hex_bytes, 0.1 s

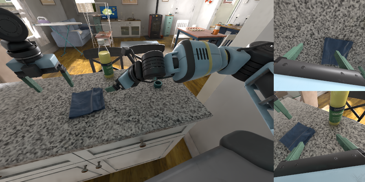R -96 261 341, -71 59 39, 46 -4 89, 110. L -334 243 286, -1 100 4, 96 0 29, 106. Camera 1253, 0 69 73, 100 0 0

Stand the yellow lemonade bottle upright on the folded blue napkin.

86B8367F978086684A00D7C67327CE7F88217F008B
